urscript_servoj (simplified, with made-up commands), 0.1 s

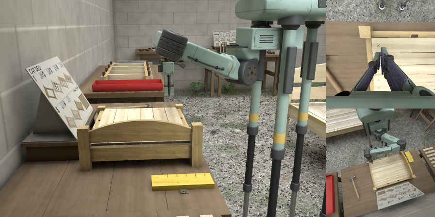R joints -32 108 78 128 -114 -90 -98, 508 -199 170, -3 4 -100, 0 100 4, 2. Torso joints 598. Base. Camera 645 1261 489, -7 -96 -26, -100 8 -1
servoj([-0.5662, 1.8864, 1.3552, 2.2426, -1.9883, -1.5716, -1.7078])
rq_move(252)
set_torso([0.598])
set_base([0.000, 0.000, 0.0000])

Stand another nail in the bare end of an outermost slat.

servoj([-0.5500, 1.8860, 1.3594, 2.2378, -1.9838, -1.5630, -1.7179])
rq_move(255)
